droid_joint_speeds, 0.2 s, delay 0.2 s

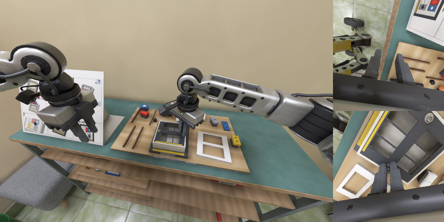R joints 85 14 -82 92 -95 97 118, 428 -2 874, 0 0 -100, 66 75 0, 8. L joints 111 77 -95 131 -76 99 -36, 311 287 942, 0 1 -100, 100 -1 0, 28. Torso joints 319. Base. Camera 125 14 1206, 78 13 -61, 17 -99 0

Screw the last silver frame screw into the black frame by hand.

[-0.02, 0.00, 0.03, 0.00, -0.02, 0.02, 1.16, 1.00, 0.00, 0.00, 0.00, 0.00, 0.00, 0.00, 0.00, 0.75, 0.000, 0.000, 0.000, 0.00]
